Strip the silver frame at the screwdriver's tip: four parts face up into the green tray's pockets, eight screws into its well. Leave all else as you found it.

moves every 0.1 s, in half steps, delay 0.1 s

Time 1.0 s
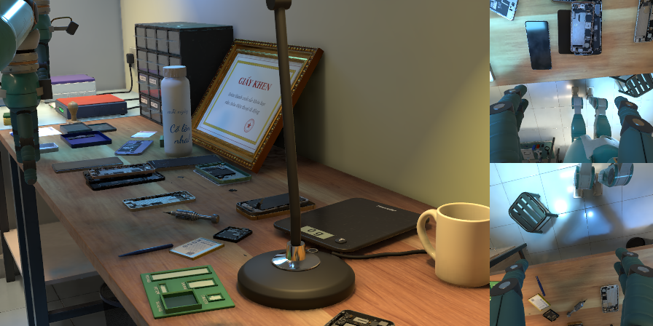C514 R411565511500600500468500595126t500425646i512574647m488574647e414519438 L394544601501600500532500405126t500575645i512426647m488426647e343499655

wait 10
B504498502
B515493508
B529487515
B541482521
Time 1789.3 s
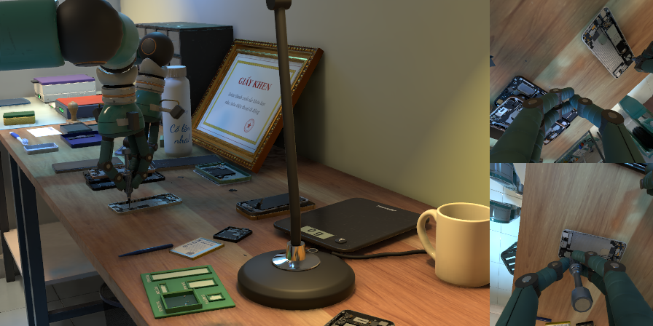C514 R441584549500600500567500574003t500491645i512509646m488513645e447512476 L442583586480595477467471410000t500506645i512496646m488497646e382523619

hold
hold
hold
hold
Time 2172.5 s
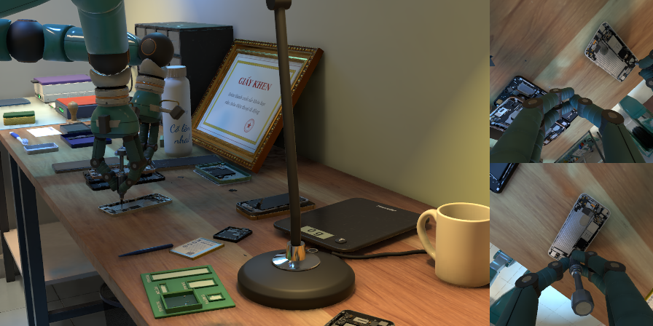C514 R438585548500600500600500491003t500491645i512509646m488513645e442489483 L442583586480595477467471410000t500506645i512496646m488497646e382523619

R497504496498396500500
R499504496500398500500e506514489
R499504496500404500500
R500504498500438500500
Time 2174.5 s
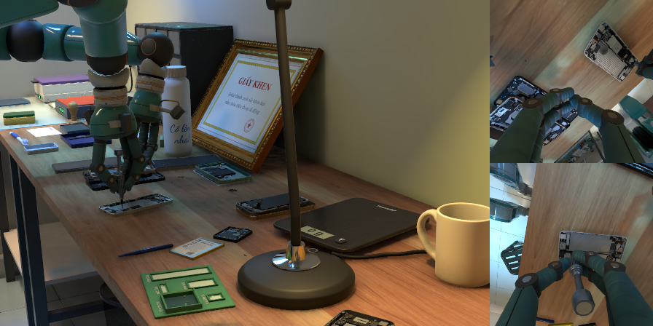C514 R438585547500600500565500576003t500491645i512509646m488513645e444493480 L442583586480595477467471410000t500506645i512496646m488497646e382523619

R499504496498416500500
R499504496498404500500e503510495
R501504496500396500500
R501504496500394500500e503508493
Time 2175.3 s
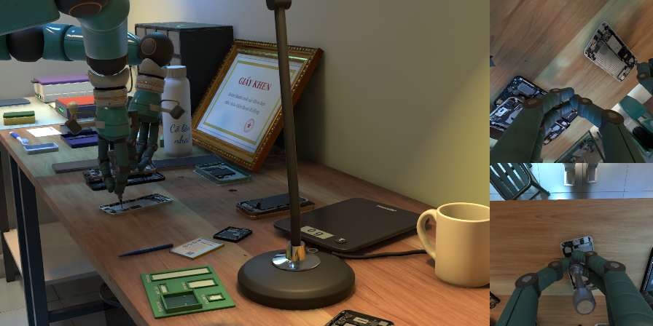C514 R439585546500600500436500577003t500491645i512509646m488513645e445496478 L442583586480595477467471410000t500506645i512496646m488497646e382523619

R502506498498438500500
hold
R500504500500496500500
hold
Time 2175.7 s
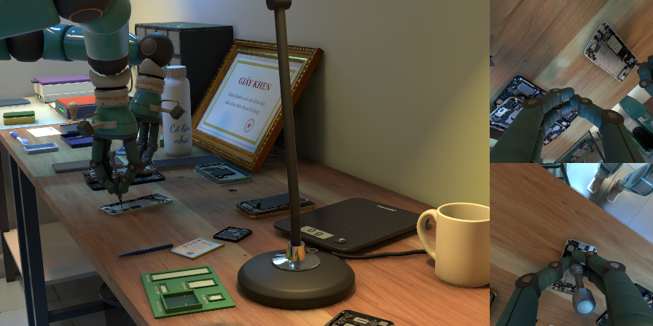C514 R439585546500600500412500548003t500491645i512509646m488513645e445497477 L442583586480595477467471410000t500506645i512496646m488497646e382523619

hold
hold
hold
hold
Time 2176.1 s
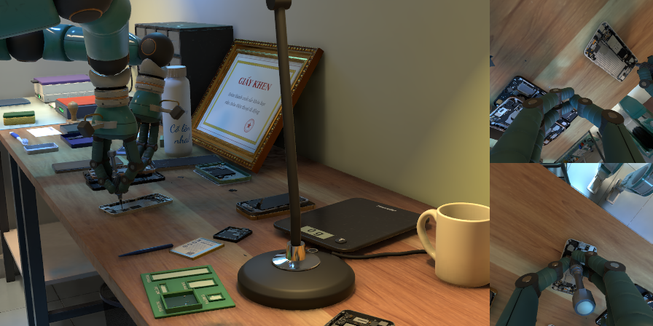C514 R439585546500600500412500547003t500491645i512509646m488513645e445497477 L442583586480595477467471410000t500506645i512496646m488497646e382523619

hold
hold
hold
Rt500520489i500489495
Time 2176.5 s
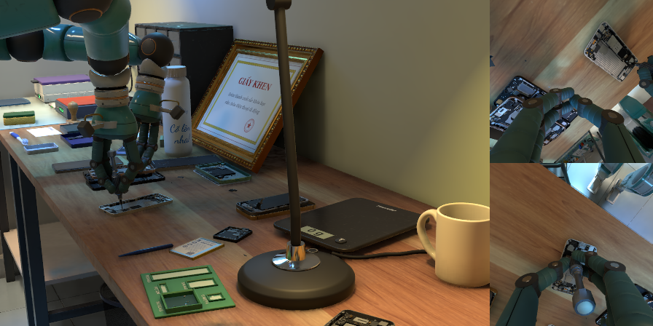C514 R439585546500600500412500547003t500491645i512509646m488513645e445497477 L442583586480595477467471410000t500506645i512496646m488497646e382523619

hold
hold
hold
R500504498500472502500e500500500
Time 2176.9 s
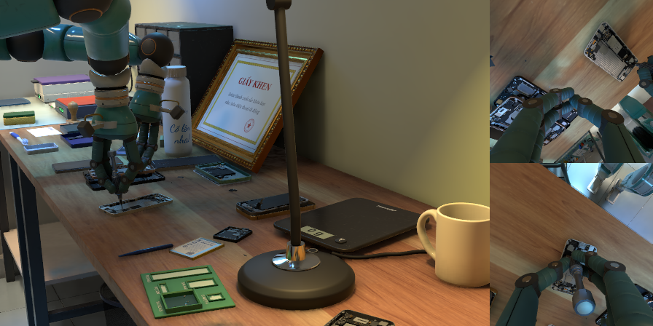C514 R439585546500600500412500547003t500491645i512509646m488513645e445497477 L442583586480595477467471410000t500506645i512496646m488497646e382523619

R502504500498440502500
R502504500498416500500
R502504500500404500500e502510500
R502504500500398500500
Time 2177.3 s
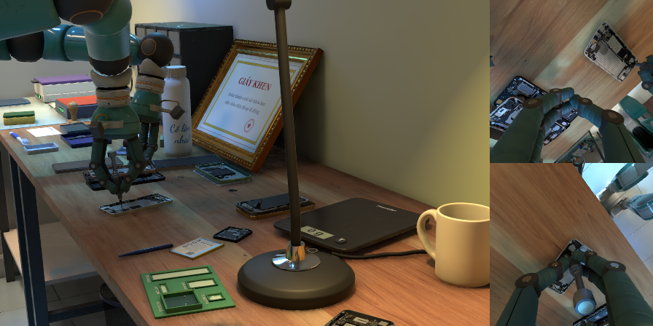C514 R439585546500600500400500502003t500491645i512509646m488513645e446498477 L442583586480595477467471410000t500506645i512496646m488497646e382523619

R502504502498396500500e501506504
R500504502498394500500
R500504502498394500500
R500504502500396500500e502510500
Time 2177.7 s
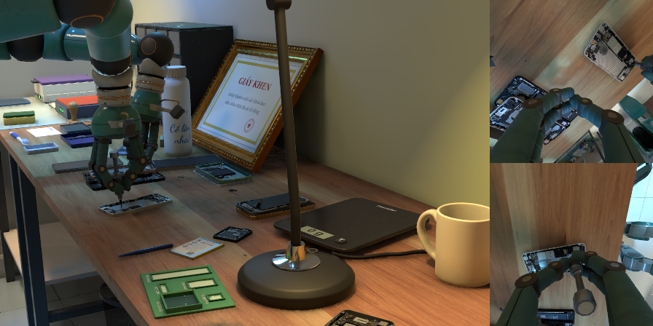C514 R440585547500600500427500432003t500491645i512509646m488513645e446500477 L443583586480595477467471410000t500506645i512496646m488497646e382523619

R499504504500404500500
R498504502498438500500
hold
R500504498500496500500
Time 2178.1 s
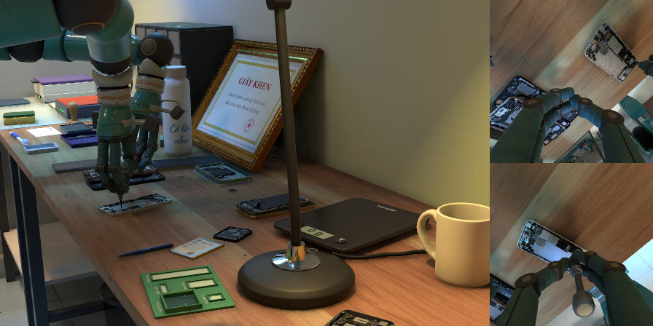C514 R440585547500600500472500404003t500491645i512509646m488513645e446501477 L442583586480595477467471410000t500506645i512496646m488497646e382523619

hold
hold
hold
hold
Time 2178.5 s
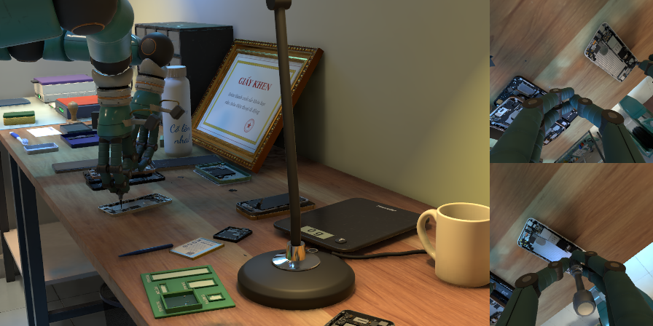C514 R440585547500600500475500403003t500491645i512509646m488513645e446501477 L442583586480595477467471410000t500506645i512496646m488497646e382523619

hold
hold
hold
hold
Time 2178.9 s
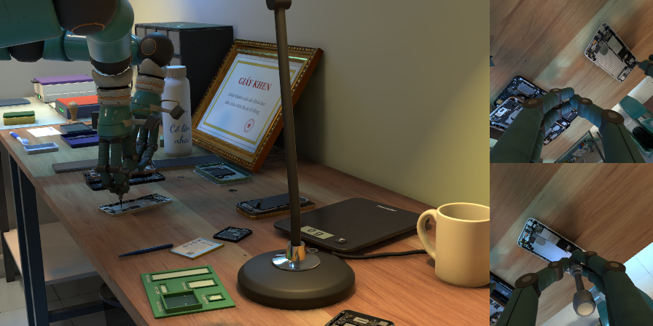C514 R440585547500600500475500403003t500491645i512509646m488513645e446501477 L442583586480595477467471410000t500506645i512496646m488497646e382523619

hold
hold
hold
hold
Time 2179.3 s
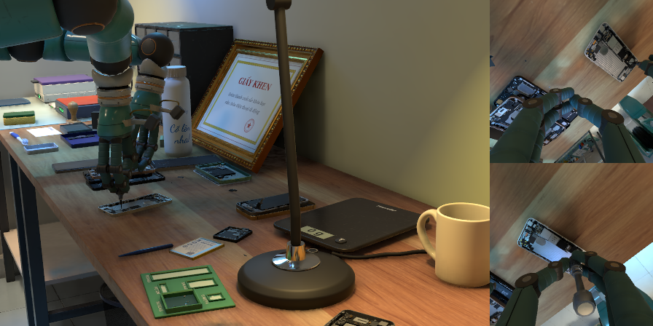C514 R440585547500600500475500403003t500491645i512509646m488513645e446501477 L442583586480595477467471410000t500506645i512496646m488497646e382523619

hold
R500502500
R500500500
hold
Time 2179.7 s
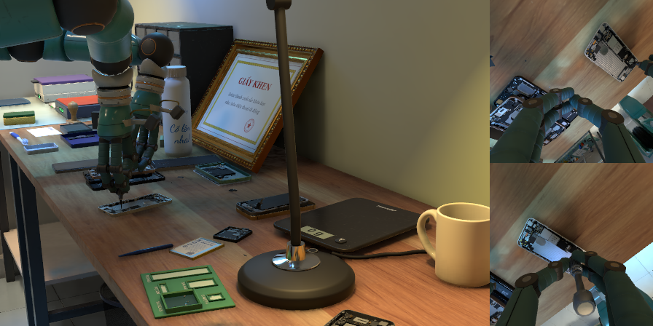C514 R440585547500600500474500403003t500491645i512509646m488513645e446501477 L442583586480595477467471410000t500506645i512496646m488497646e382523619

R500496500t500518491i500491496m500479490
R500492500t500513494i500495498m500482492
R500488500
R498488500500508500500
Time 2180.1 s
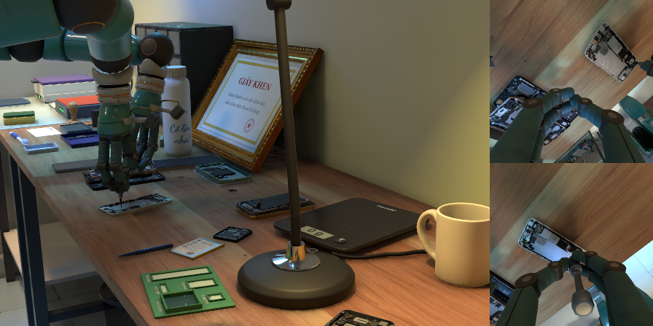C514 R440583547500600500474500403004t500490645i512509646m488513645e446500477 L443583586480595477467471410000t500506645i512496646m488497646e382523619

R500490498500542500500t500514493e498486498
R500496498500580500500e498486498
R502500498500600500500
R499500496500602500500t500516492i500493497m500481491e498490500
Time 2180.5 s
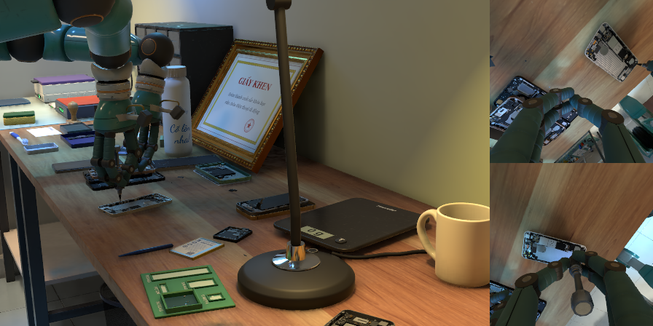C514 R440582547500600500432500427004t500490645i512509646m488513645e446498477 L442583586480595477467471410000t500506645i512496646m488497646e382523619

R499500496502602500500t500518490i500491496m500479490
R498500498502602500500t500521489i500489495m500478489
R498500498500604502500e498490502
R498500498500604500500t500520489
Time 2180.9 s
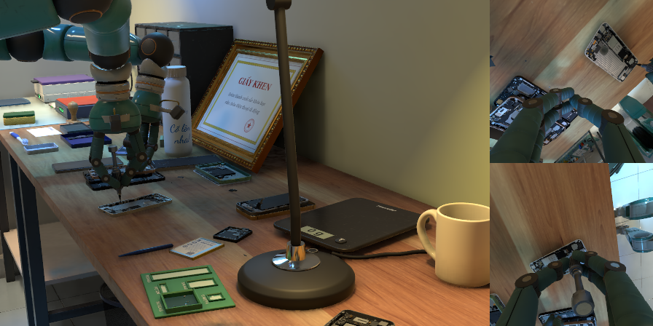C514 R439582546500600500401500484003t500491645i512509646m488513645e445497477 L443583586480595477467471410000t500506645i512496646m488497646e382523619

R498498498500602500500
R496500499500602500500e494490503
R496500501500604500500
R496500503502604500500e495486507
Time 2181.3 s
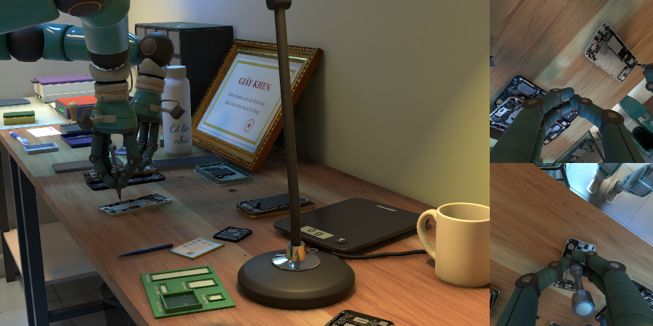C514 R439582546500600500423500564003t500491645i512509646m488513645e445494478 L443582586480595477467472410000t500506645i512496646m488497646e382523618

R496502501500604500500
R496498503500602500500
R498500502502602500500e495486507
R498500502502596500500
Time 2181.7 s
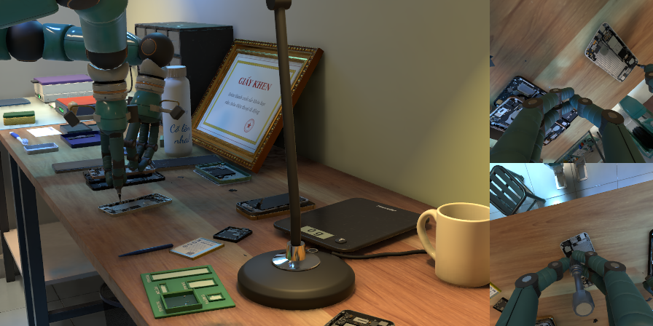C514 R438582546500600499479501598003t500491645i512509646m488513645e444493479 L443583586480595477467471410000t500506645i512496646m488497646e382523619

R498498502500562500500
hold
R500500500t500518491i500491496m500479490
Rt500514494i500495498m500482493
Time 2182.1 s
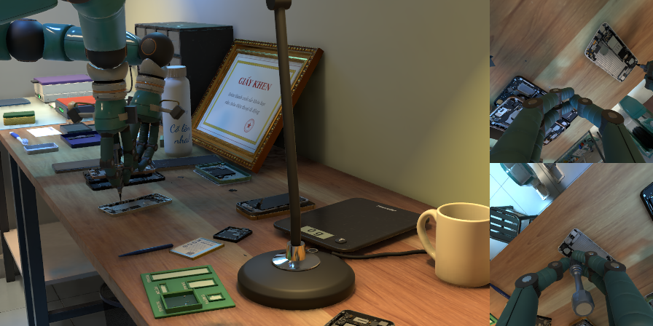C514 R438582547500600499516501599003t500491645i512509646m488513645e443491480 L443583586480595477467471410000t500506645i512496646m488497646e382523619

hold
hold
Rm500482492
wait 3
R500500500500502500500
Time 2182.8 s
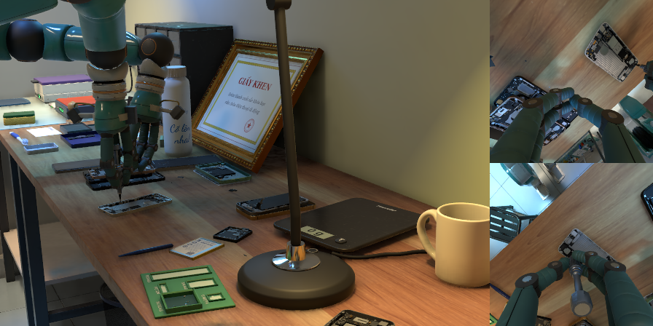C514 R438582546500600500515500599004t500490645i512509646m488513646e444491480 L443583586480595477467471410000t500506645i512496646m488497646e382523619

hold
hold
R500500502500542500500
R500500502502586500500e495488507
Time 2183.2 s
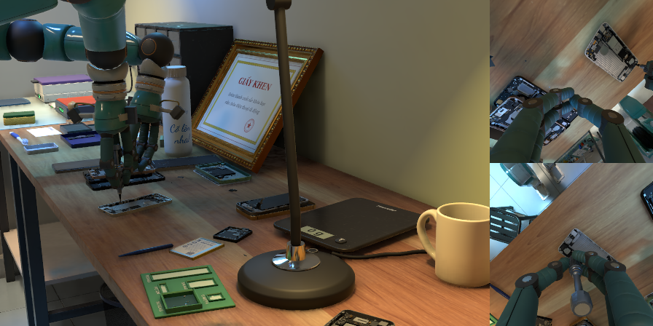C514 R438582547500600499527501596004t500490645i512509646m488513646e443491480 L443583586480595477467471410000t500506645i512496646m488497646e382523619

R501498504502604500500t500516492i500494497
R500498502500606500500t500518491i500492497m500480491
R501498504500606500500t500520489i500490496m500478489e494486511
R503502504502606500500t500521489
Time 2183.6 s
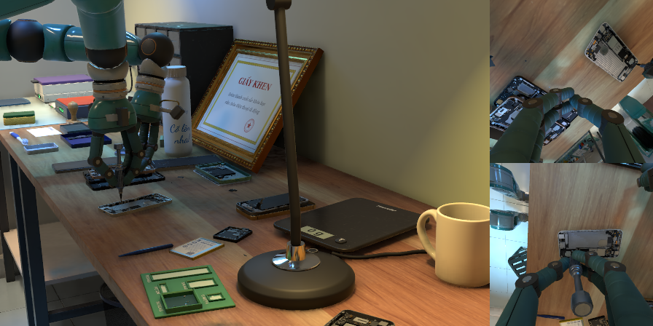C514 R438582547500600499582500558004t500490645i512509646m488513646e443489481 L443583586480595477467471410000t500506645i512496646m488497646e382523619

R503500504502606500500e492482511
R502500502502606502500
R504498501502606500500
R504500501500606500500e491482510
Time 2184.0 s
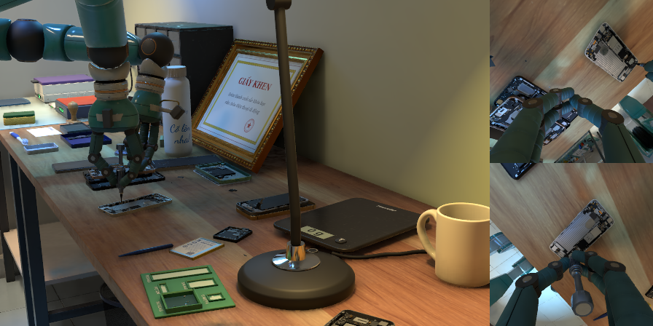C514 R438582548500600500599500483003t500491645i512509646m488513646e441485483 L443583586480595477467471410000t500506645i512496646m488497646e382523619

R502500500500606500500
R502500502500598500500
R502506500500562500500e495494509
R502508500500524500500
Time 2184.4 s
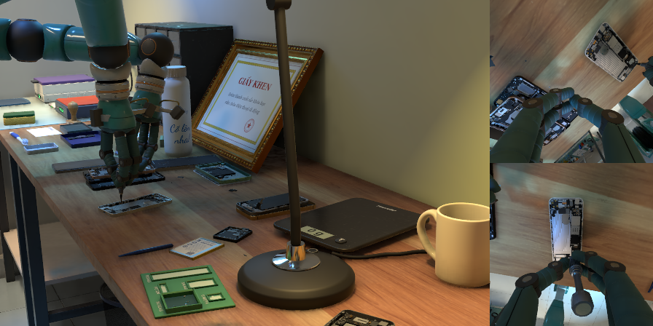C514 R439583548500600499563500422003t500491645i512509646m488513646e440483486 L442583586480595477467471410000t500506645i512496646m488497646e382523619

R500510500t500518491i500492497m500479490
R500510500t500514493i500495498m500482492
R500508500
R500504500
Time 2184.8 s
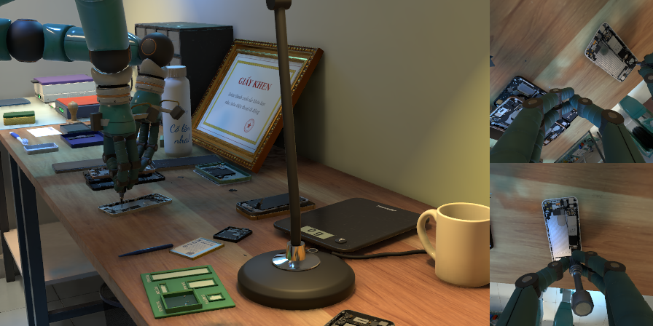C514 R439585548500600499559500419004t500490645i512509646m488513646e439483487 L443583586480595477467471410000t500506645i512496646m488497646e382523619

R500504500
hold
Rt500515492i500494497m500481491
Rt500518491i500492496m500480490
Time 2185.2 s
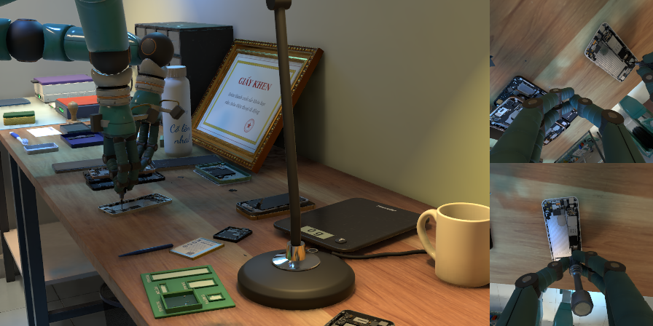C514 R439585548500600499559500420004t500490645i512509646m488513646e440483487 L442583586480595477467471410000t500506645i512496646m488497646e382523619

Rt500520490i500490496m500478490
Rt500521489i500490496m500478489
hold
hold
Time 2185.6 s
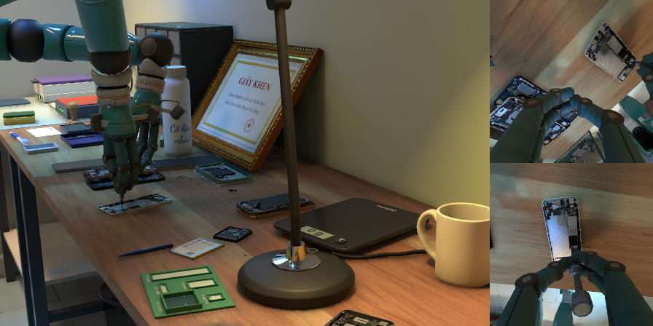C514 R439585548500600499559500420003t500490645i512509646m488513646e440483487 L442583586480595477467471410000t500506645i512496646m488497646e382523619

hold
hold
hold
hold
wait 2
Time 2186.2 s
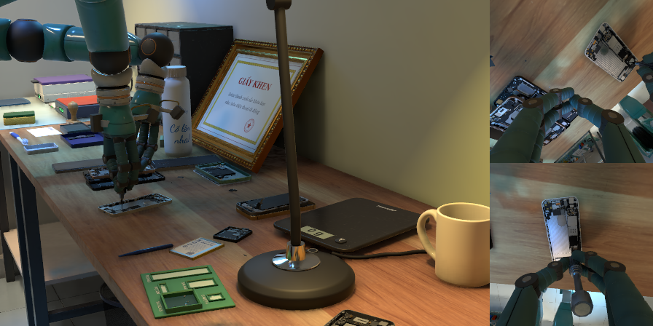C514 R439585548500600499559500420003t500490645i512509646m488513646e440483487 L442583586480595477467471410000t500506645i512496646m488497646e382523619

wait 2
R500498498
R500496498
R500496500t500518491i500492497m500479490
Rt500514493i500496498m500482492
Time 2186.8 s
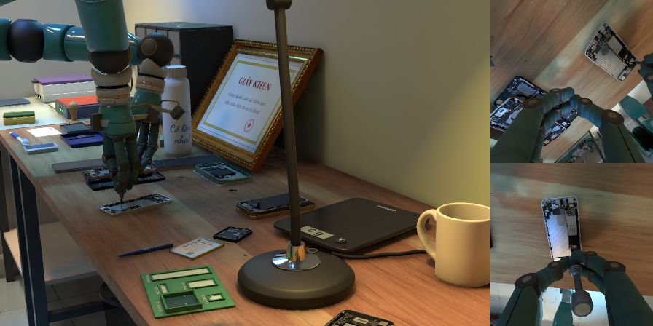C514 R439585548500600499559500420003t500490645i512509646m488513646e440483486 L443583586480595477467471410000t500506645i512496646m488497646e382523619

hold
R500502500
R500504500i500495498
R500504500
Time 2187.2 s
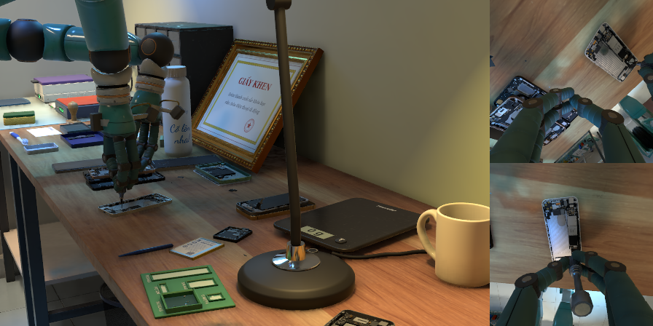C514 R439585548500600499559500420004t500490645i512509646m488513646e440483487 L443583586480595477467471410000t500506645i512496646m488497646e382523619

R500504500
hold
R500504500t500516493i500494498
Rt500518491i500492497m500480490
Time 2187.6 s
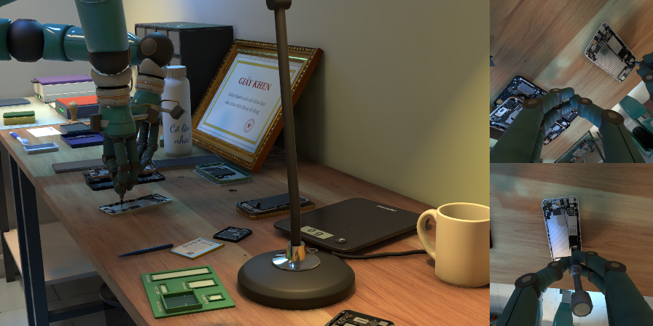C514 R439585548500600499559500420004t500490645i512509646m488513646e440483487 L442583586480595477467471410000t500506645i512496646m488497646e382523619

Rt500520489i500491496m500478489
R500504498t500521489i500490496
hold
hold
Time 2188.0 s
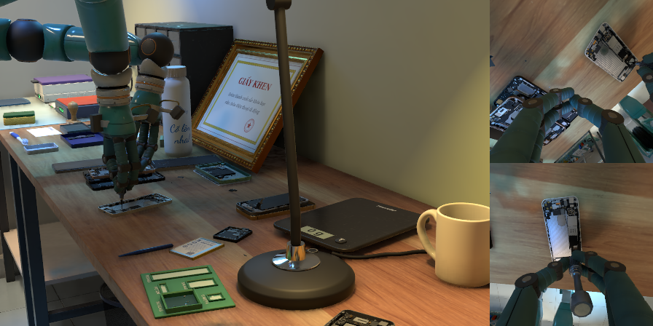C514 R439585548500600499559500420003t500490645i512509646m488513645e440483487 L442583586480595477467471410000t500506645i512496646m488497646e382523619

hold
hold
hold
hold
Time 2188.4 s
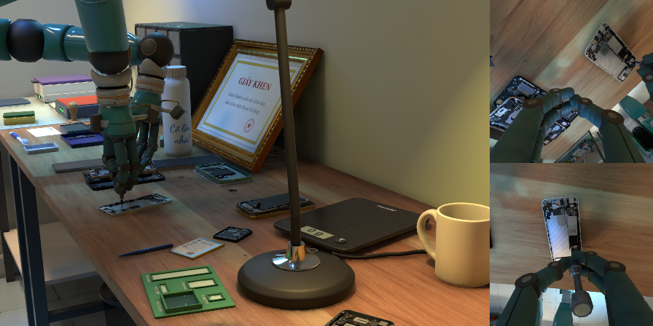C514 R439585548500600500559500420003t500490645i512509646m488513645e440483487 L442583586480595477467471410000t500506645i512496646m488497646e382523619

hold
hold
hold
hold
R500504500500470500500e500502502
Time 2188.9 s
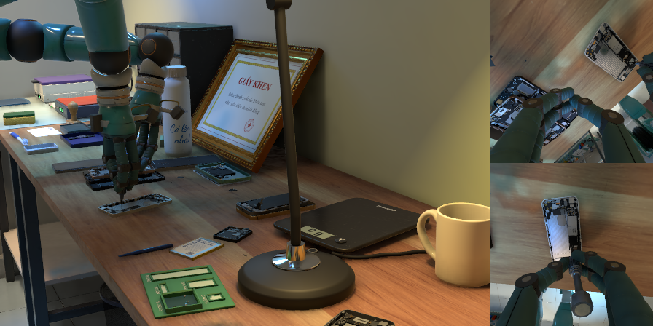C514 R439585548500600500559500420003t500490645i512509646m488513645e440483487 L442583586480595477467471410000t500506645i512496646m488497646e382523619

R498504500500436500500
R498504498500412500500
R497504496498400500500e510518486
R497504496498394500500
